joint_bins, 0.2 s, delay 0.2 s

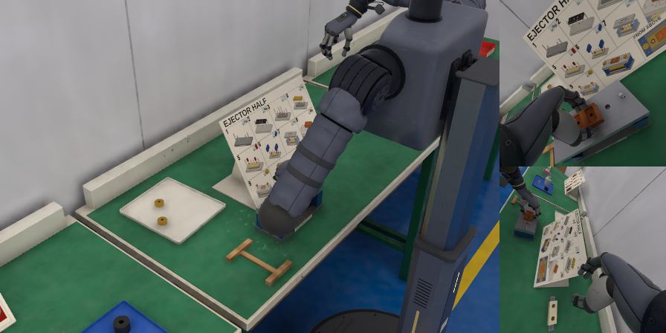R joints 45 79 -45 103 108 -64 -45, 470 -352 349, 0 1 -100, 49 87 1, 39, tips 15 20 124, 24 74 126, 6 74 125, -10 40 66, -22 39 60. L joints 13 36 -74 124 -15 -83 79, 323 87 106, 1 -1 -100, -100 -1 -1, 34, tips 15 -22 124, 25 -71 125, 6 -71 125, -10 -43 56, -22 -42 51. Torso joints 880. Base. Camera -440 1203 1115, 53 -64 -57, -77 -64 0

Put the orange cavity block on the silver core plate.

128 127 128 127 128 128 128 104 128 128 128 128 128 128 128 128 128 128 128 128 128 128 128 129 125 129 126 129 128 127 50 128 128 128 128 128 128 128 128 128 128 128 128 128 128 128 128 128 128 128
